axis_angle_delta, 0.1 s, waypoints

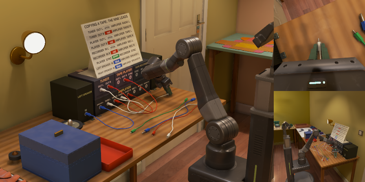R 555 -279 817, -16 -48 -86, -95 31 0, 11. Base. Camera -775 1728 1738, 58 -74 -35, -79 -62 -1

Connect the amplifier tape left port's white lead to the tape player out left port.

position: -1.5 2.4 5.7; rotation: 0.03 -0.02 1.00 9.4; gripper: 0.0
base: 0.0 0.0 0.0
